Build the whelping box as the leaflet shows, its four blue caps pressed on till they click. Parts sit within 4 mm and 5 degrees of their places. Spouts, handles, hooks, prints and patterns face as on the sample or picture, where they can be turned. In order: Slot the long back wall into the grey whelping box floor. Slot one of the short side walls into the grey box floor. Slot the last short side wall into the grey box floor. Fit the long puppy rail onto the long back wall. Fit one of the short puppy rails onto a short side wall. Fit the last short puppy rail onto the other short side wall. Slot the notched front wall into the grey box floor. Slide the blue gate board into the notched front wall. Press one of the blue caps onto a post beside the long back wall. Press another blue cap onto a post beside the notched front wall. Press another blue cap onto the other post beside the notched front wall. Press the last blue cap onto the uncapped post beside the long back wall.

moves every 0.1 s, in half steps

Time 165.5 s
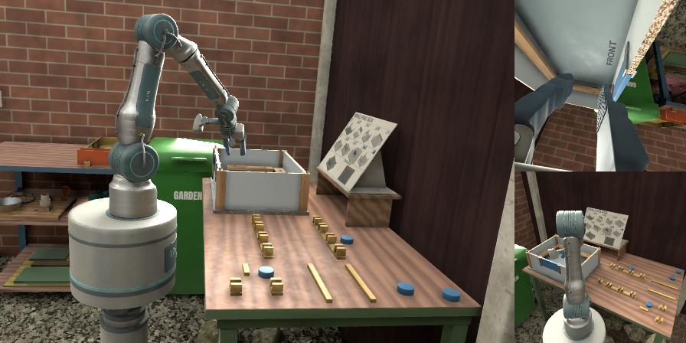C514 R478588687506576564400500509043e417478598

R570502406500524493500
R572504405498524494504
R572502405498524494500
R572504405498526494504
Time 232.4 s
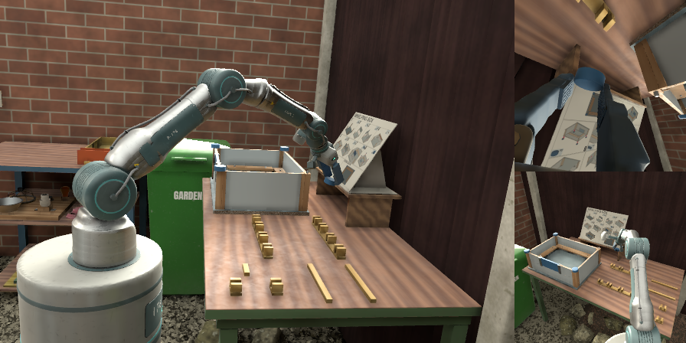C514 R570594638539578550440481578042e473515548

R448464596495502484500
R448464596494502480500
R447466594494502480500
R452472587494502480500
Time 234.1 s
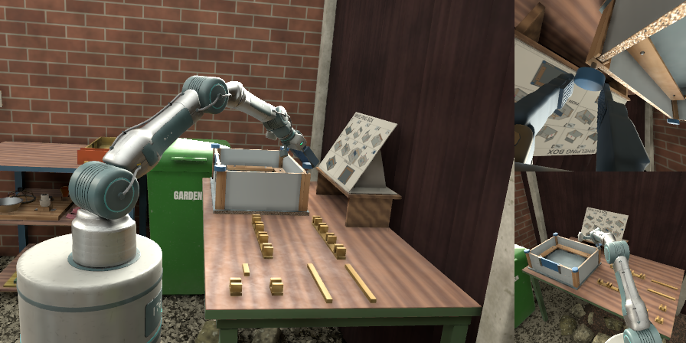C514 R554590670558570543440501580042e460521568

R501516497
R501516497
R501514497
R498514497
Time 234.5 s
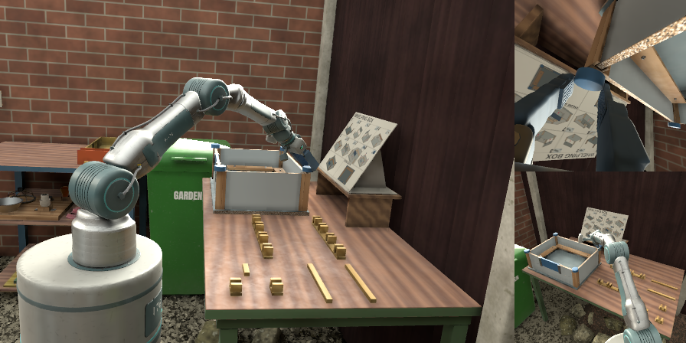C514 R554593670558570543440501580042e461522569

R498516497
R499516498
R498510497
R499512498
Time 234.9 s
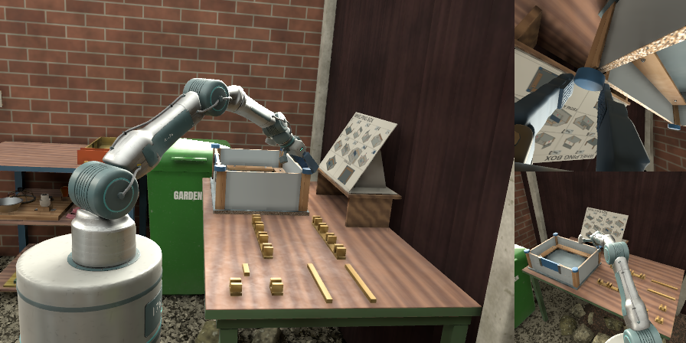C514 R554595670558569543440501580042e461523569

hold
hold
R499516498
R499520498
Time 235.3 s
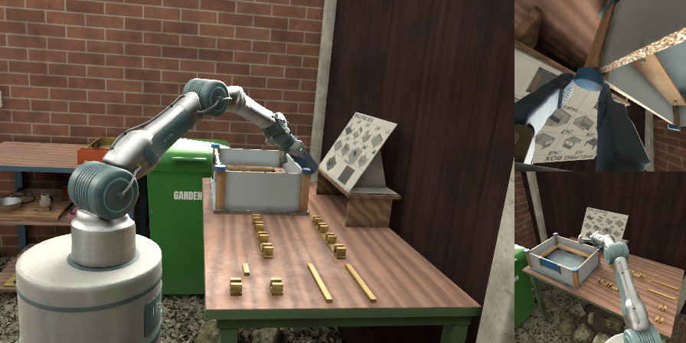C514 R554595670558569543440501580042e461523569

R501526497
R501532497
R501536497
R501540497
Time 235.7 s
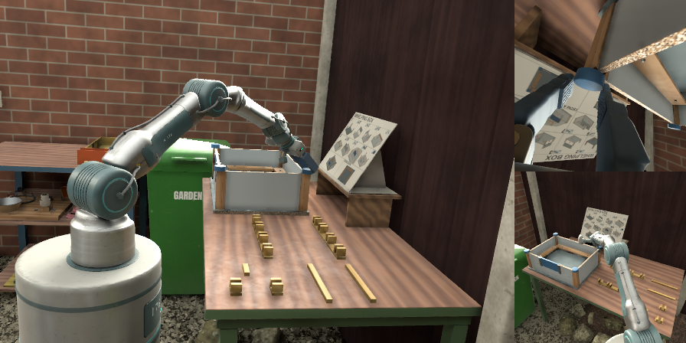C514 R554595670559569543440501580042e461523569

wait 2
R501536497
R501528497
R501516497
R501504497
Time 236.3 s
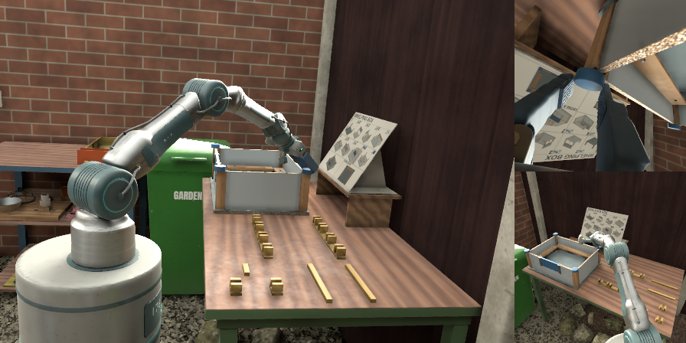C514 R554595670558569543440501580042e461523569

R501498497
R501492497
R499490498
hold
hold
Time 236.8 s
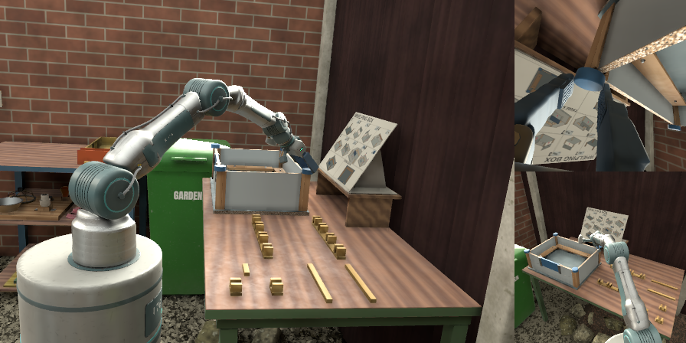C514 R554595670558570542440501580042e461523569

R497492499500500500510
R497494499500500500518
hold
hold
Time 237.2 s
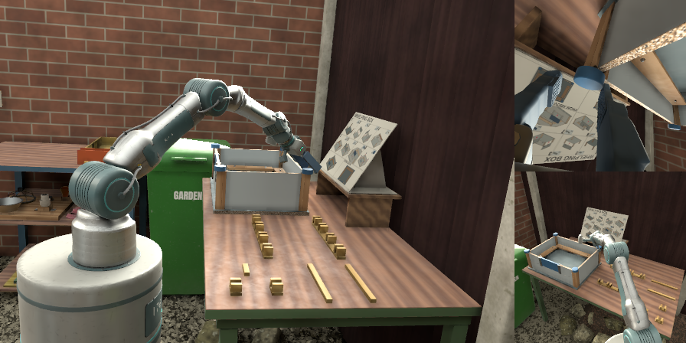C514 R554595670558570542440501580060e461523569

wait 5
R498496497
hold
hold
R495486496
R491474494
R485452488
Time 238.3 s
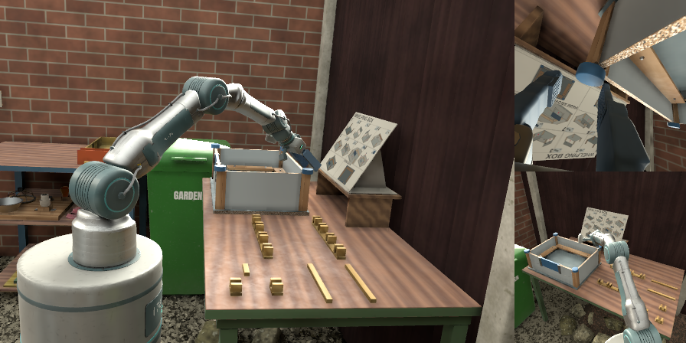C514 R554592669558570542440501580060e460521568

R477436484
R467418479
R462410475
R461412473
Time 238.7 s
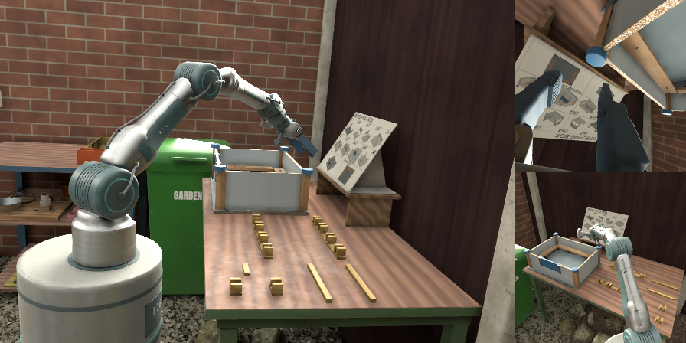C514 R547576665558570543440501580060e455511563

R466426474
R475448480
R484464487
R491480494
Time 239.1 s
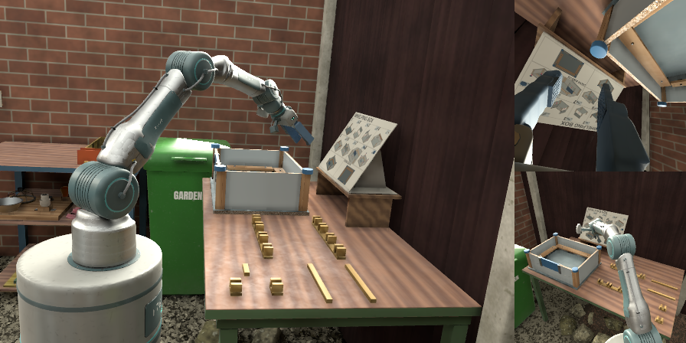C514 R543566662558570542440501580060e450504558

R495492496
hold
hold
hold
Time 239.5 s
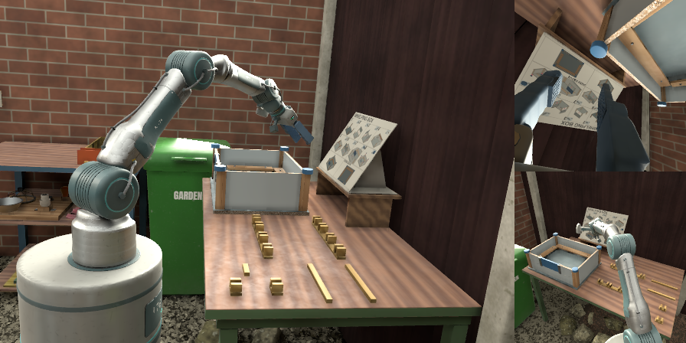C514 R543566662558570542440501580060e450504558

hold
hold
hold
hold
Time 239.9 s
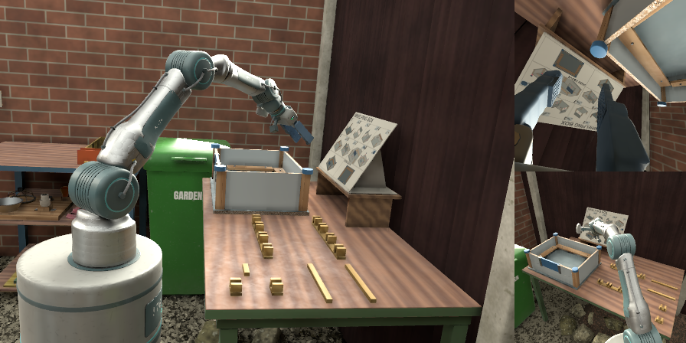C514 R543566662558570542440501580060e450504558

hold
hold
hold
hold
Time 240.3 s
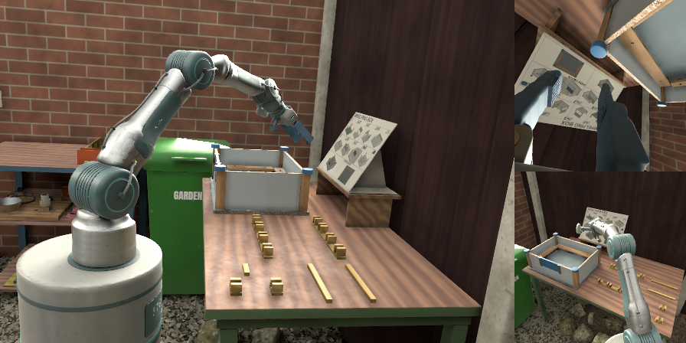C514 R543566662558570542440501580060e450504558

done
